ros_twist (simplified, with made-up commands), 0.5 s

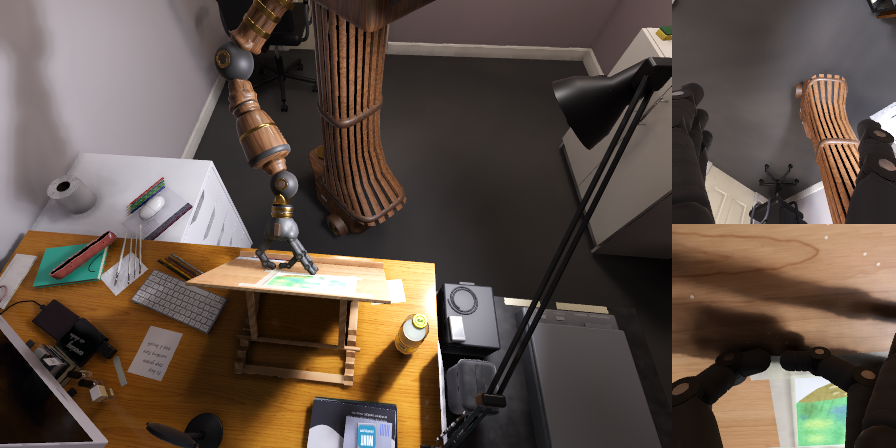R 403 -697 881, 58 -57 -58, 70 71 0, 7, tips 0 -20 130, 23 97 134, 0 5 127, -23 96 134. L 434 371 1304, 0 0 -100, 0 -100 0, 126, tips 0 76 145, 23 -74 147, 0 -74 147, -23 -74 147. Camera 819 -799 1752, -42 31 -85, 63 78 -3

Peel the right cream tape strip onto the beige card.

right_twist: {linear: {x: -0.005, y: 0.005, z: 0.004}, angular: {x: 0.00, y: -0.01, z: 0.04}}
right_gripper: {position: 0.000}
right_thumb: {thumb_x: 0.000, thumb_y: 0.010, thumb_z: -0.001}
right_index: {index_x: 0.000, index_y: -0.006, index_z: 0.004}
right_middle: {middle_x: 0.000, middle_y: -0.008, middle_z: 0.000}
right_ring: {ring_x: 0.000, ring_y: 0.000, ring_z: 0.000}
left_twist: {linear: {x: 0.000, y: 0.000, z: 0.000}, angular: {x: 0.00, y: 0.00, z: 0.00}}
left_gripper: {position: 0.126}
left_thumb: {thumb_x: 0.000, thumb_y: 0.000, thumb_z: 0.000}
left_index: {index_x: 0.000, index_y: 0.000, index_z: 0.000}
left_middle: {middle_x: 0.000, middle_y: 0.000, middle_z: 0.000}
left_ring: {ring_x: 0.000, ring_y: 0.000, ring_z: 0.000}
